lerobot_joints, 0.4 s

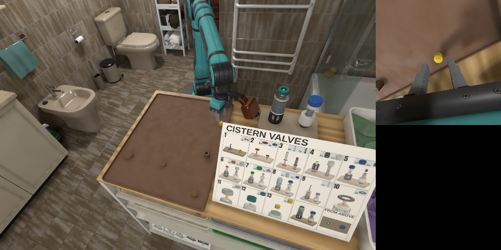R joints 2 2 99 0 78 -46, 680 -20 63, 0 0 -100, -70 72 0, 36. Base. Camera 1304 -191 737, -67 2 -74, 15 98 -11
{"j1.pos": 1.8, "j2.pos": 2.4, "j3.pos": 98.9, "j4.pos": -0.2, "j5.pos": 78.5, "j6.pos": -46.1, "grip.pos": 33, "forward.pos": 0.0, "left.pos": 0.0, "turn_left.pos": 0.0}

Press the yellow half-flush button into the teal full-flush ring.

{"j1.pos": 1.9, "j2.pos": 2.6, "j3.pos": 100.7, "j4.pos": -0.1, "j5.pos": 76.5, "j6.pos": -46.2, "grip.pos": 33, "forward.pos": 0.1, "left.pos": 0.1, "turn_left.pos": 0.0}
